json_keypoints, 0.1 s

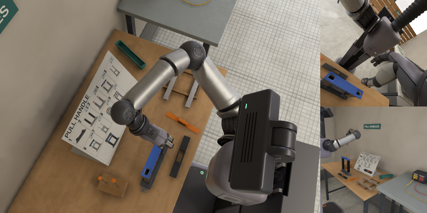R 312 -32 408, -7 -7 -100, -98 21 5, 49, tips 13 9 104, 20 70 105, 5 70 105, -8 34 56. Base. Camera 246 224 1349, 10 -36 -93, -96 -29 1
{"arm": {"points": [319.8, -24.3, 527.8, 345.4, -39.7, 406.5, 278.1, -25.0, 410.1], "thumb": [12.7, 8.6, 104.4], "index": [20.2, 70.4, 105.5], "middle": [5.1, 69.9, 105.3], "ring": [-8.2, 34.1, 55.6]}, "base": [0.0, 0.0, 0.000]}

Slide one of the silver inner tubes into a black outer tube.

{"arm": {"points": [319.3, -23.7, 528.0, 345.1, -39.3, 406.8, 277.5, -24.5, 410.3], "thumb": [12.7, 8.0, 104.3], "index": [20.2, 70.5, 105.5], "middle": [5.0, 70.1, 105.2], "ring": [-8.2, 34.2, 55.6]}, "base": [-7.1, 28.4, -0.105]}
